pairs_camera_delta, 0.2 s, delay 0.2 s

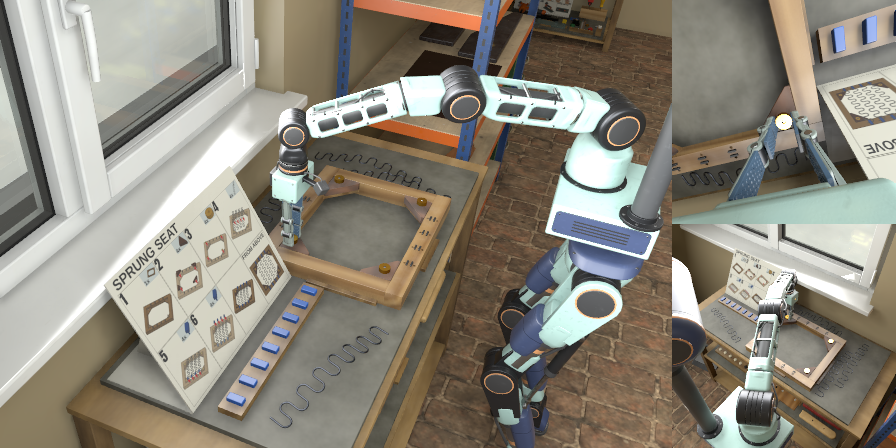R -103 22 1596, -5 79 61, -38 54 -75, 26. Base. Camera 1070, 5 -80 -60

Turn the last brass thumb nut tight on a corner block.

position x=+2 y=+1 z=-1 rotation rx=-2.5 ry=+41.2 rz=+31.0 grip=-6 | base forward=+0 left=+0 turn_left=+0.0
